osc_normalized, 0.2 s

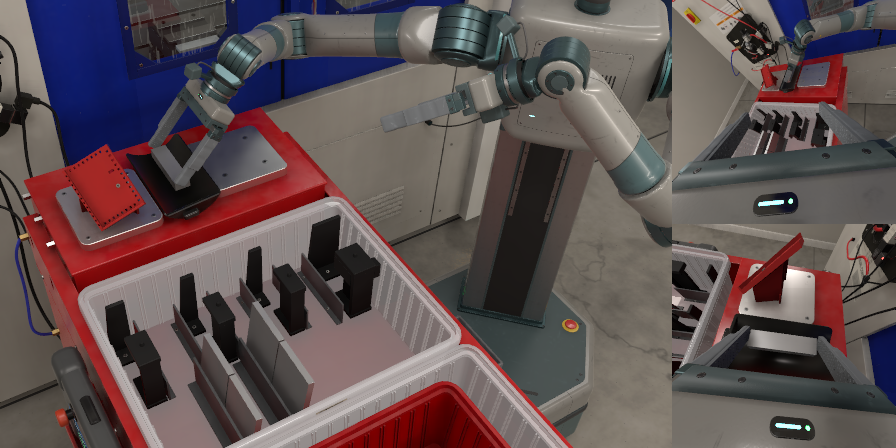R 390 -772 216, 46 -46 -76, -71 -71 0, 124. L 499 -286 508, -8 -83 -56, -88 32 -34, 128. Camera 1586 -179 1286, -71 -14 -69, -24 97 4

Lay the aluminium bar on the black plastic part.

[-0.002, -0.012, -0.080, -0.010, -0.013, 0.000, -0.79, 0.000, 0.000, 0.000, 0.000, 0.000, 0.000, -1.00]
